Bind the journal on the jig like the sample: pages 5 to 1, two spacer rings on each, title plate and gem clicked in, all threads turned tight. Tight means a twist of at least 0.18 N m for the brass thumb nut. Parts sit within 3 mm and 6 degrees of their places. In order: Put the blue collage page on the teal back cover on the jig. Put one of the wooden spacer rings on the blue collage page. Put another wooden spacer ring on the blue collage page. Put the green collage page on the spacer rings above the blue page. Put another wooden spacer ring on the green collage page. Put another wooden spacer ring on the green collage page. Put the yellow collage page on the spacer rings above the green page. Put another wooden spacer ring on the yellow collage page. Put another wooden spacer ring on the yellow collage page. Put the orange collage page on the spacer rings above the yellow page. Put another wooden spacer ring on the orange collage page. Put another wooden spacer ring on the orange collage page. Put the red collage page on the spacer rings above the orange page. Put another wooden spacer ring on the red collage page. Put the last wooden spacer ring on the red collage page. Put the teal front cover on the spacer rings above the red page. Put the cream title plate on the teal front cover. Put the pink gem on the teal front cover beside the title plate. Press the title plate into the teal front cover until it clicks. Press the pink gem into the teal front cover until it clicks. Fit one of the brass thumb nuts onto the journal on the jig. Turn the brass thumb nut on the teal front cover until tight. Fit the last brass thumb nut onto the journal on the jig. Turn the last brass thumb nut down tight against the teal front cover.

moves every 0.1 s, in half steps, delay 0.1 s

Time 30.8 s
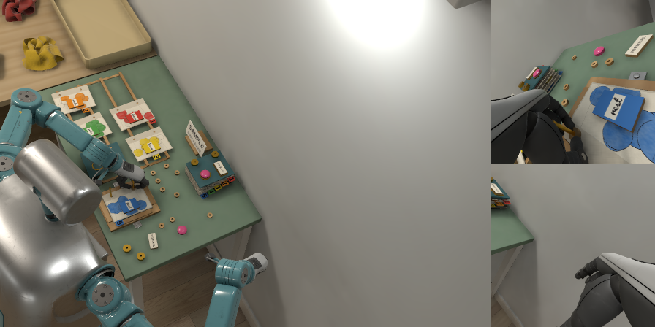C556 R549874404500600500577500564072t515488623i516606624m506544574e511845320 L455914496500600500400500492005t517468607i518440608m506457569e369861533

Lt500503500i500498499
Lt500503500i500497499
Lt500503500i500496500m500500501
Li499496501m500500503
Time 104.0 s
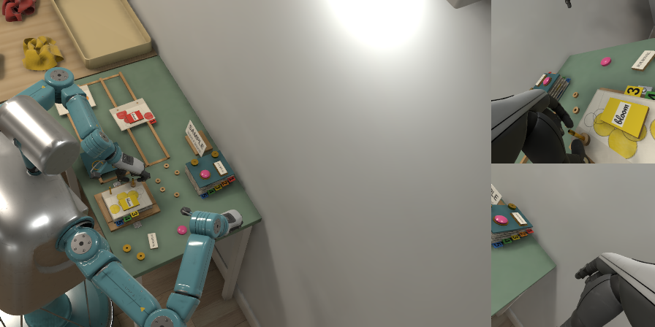C556 R532874437500600500577500564072t515488623i516606624m506544574e493845354 L456901496500600500400500493012t517472606i517434607m507456569e391858556

L523470511500554500500t500501501m500500504
L530490514500570500500
L534506516498576500500
L536514517498578500500i499500501
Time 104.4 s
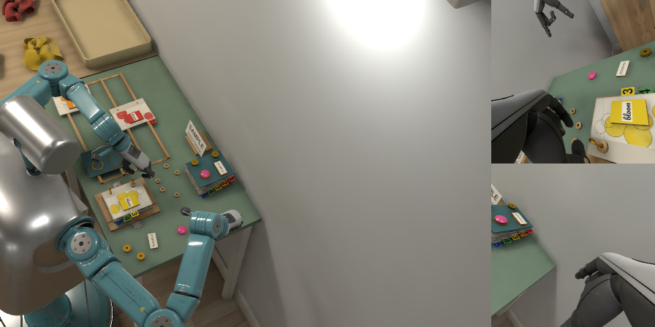C556 R532874437500600500577500564072t515488623i516606624m506544574e493845354 L461896498499600501406499534014t517473607i518433607m507456573e388853558

L534520516500580500500m500500501
L534524514500580500500
L534528516500580500500
L534532516500580498500
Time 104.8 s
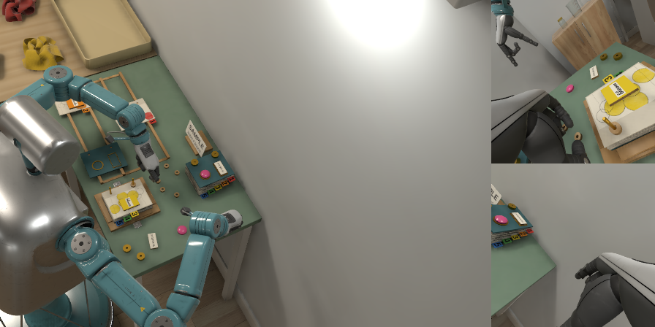C556 R532874437500600500577500564072t515488623i516606624m506544574e493845354 L468901501499600500439499579014t517473607i517433608m507457574e392856556

L532536514500580498500
L532538514500576498500
L530538514500566500500
L523536511502552500500e561492433
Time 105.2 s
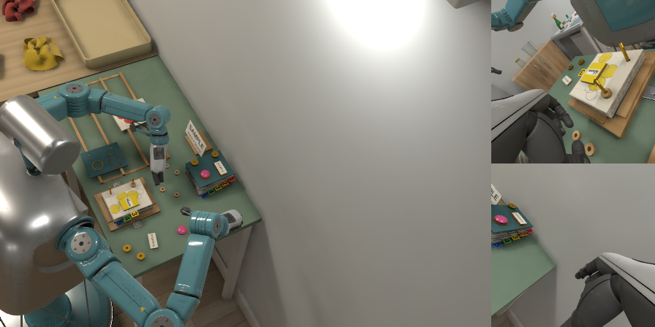C556 R532874437500600500577500564072t515488623i516606624m506544574e493845354 L475908504500600499490501600014t517473607i517433608m507457574e405861544

L513522508502530498500e535488462
L505508505502512498500
hold
hold
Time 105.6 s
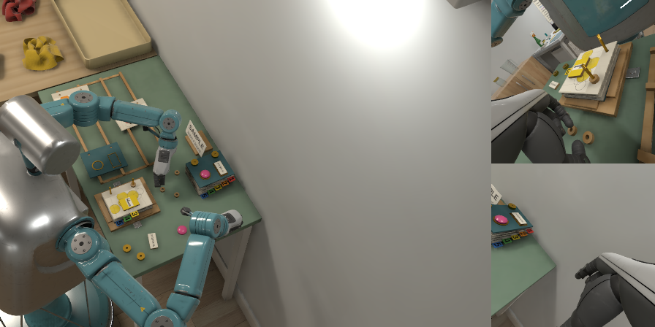C556 R532874438500600500577500564072t515488623i516606624m506544574e493845354 L477912505500600500510500600014t517473607i517433608m507457574e414860535

hold
L496510503
L492522503
L492528503
L494526501
